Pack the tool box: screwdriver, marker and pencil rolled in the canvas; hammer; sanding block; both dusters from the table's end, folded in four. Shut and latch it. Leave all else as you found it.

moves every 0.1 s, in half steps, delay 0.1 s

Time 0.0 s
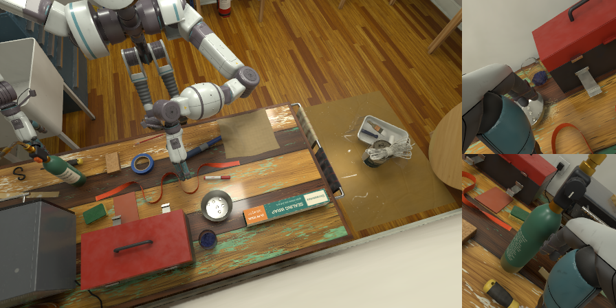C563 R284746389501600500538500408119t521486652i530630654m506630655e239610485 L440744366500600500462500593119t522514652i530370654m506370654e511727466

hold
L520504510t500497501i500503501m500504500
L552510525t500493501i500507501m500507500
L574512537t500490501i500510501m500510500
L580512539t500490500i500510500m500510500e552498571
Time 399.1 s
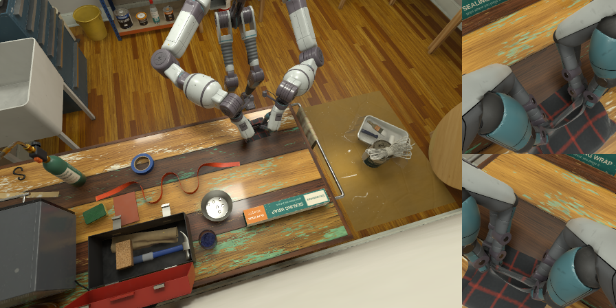C563 R519781431509587549542542419000t519548654i529562655m506563655e413731497 L540781439466587536491458590000t521452654i531436655m504440654e610758539

R507514482515500506500 L508516484515500503500
R505514486514500505500 L508514484512498503500
R503514488511500504500 L506512485511498504500
R503512488511500504500 L506512488511500504500
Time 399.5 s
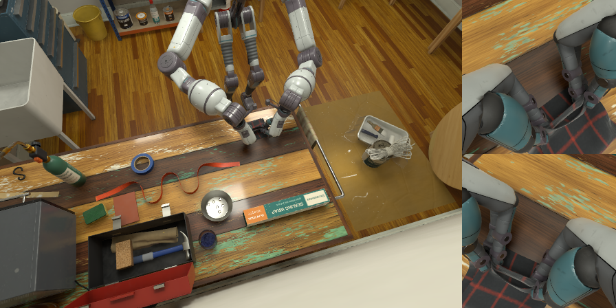C563 R520784428506581558540552424000t519548654i529562655m506563655e421732494 L541784436463581545492449585000t521452654i531436655m504440654e606756536

R506512488511500504500e529492485 L506512488511500501500
R505510486510500503500 L506512488510500503500
R502506493 L502508493507500502500
R499502498501500502500
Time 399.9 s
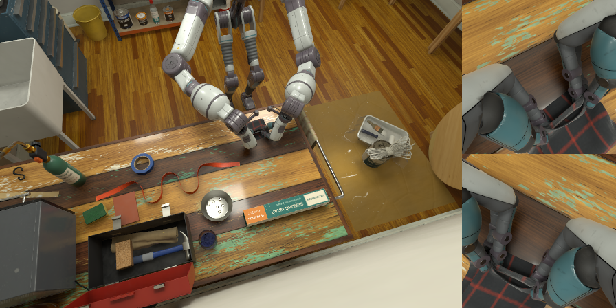C563 R521786426505577564539557428000t519548654i529562655m506563655e427731491 L542786434461576551493442581000t521452654i531436655m504440654e603753533

hold
R500498500 L501498502
hold
hold
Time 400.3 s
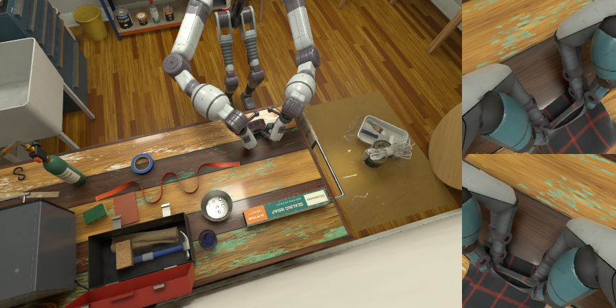C563 R521786426504577564539558428000t519548654i529562655m506563655e427731491 L542786434461577551493442581000t521452654i531436655m504440654e603753533

R496500495 L504500499
R495498494t506532487 L508498497
R496496495t505523491i500487495m500495496 L506496498t503476490i498514494m502503497e509490498
R496496495t503506497i501502499m500505498 L504496499t501494496i499498499m501493499e514488499
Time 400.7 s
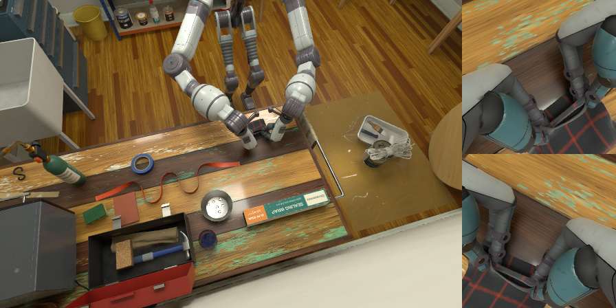C563 R521786425504577564539558428000t519548654i529562655m506563655e427731491 L542786433461577551493442581000t521451654i531435656m505439654e604752532

Rt502494499i501512500m500511499 Lt500507499i499492499m501486500e512492499
Rt502502500i500503499m500501500 L504500499t500499500i499502499m500497501
R500498493t502499501i500503499m500501501 L504500492t499502501i499501499m500498501
R505498486t501497500i500503500m500502500 L503500488t500503500i499497499m500498500
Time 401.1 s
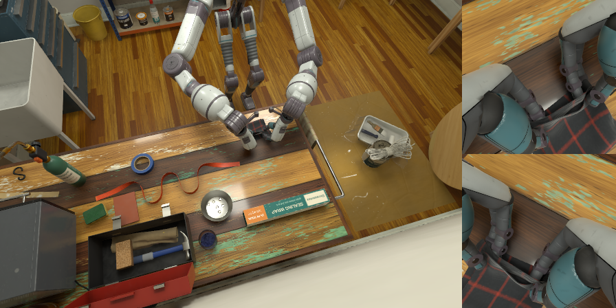C563 R520786424504577564539558428001t521548653i530569654m506569654e427730491 L543786433461577551493442581000t522452653i530432655m506431655e605751532

R506500485t500492500i500508500m500507500 L503500485t500508500i500491499m500493500
R506502485 L505500484t500508500i500492500
R506502485 L505500484t500504500m500496500
R505502484i500501500 L505500484i500499501
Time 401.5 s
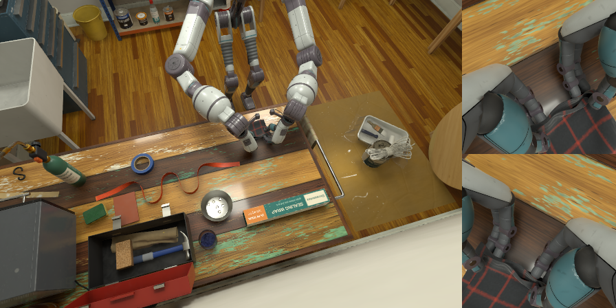C563 R522786421504577564539558428015t521540653i530576654m506576654e431730489 L544786429461576551493442581016t521460653i530424654m506424655e603749530

R507498480t500498500i500502500m500503500 L507498480t500502500i500498500m500497500
R508496474t500498500 L508496474
R509494473 L507494472i500499500
R506490475t500498500i500501500m500501500 L509492476497500500500t500502500i500499500m500499500
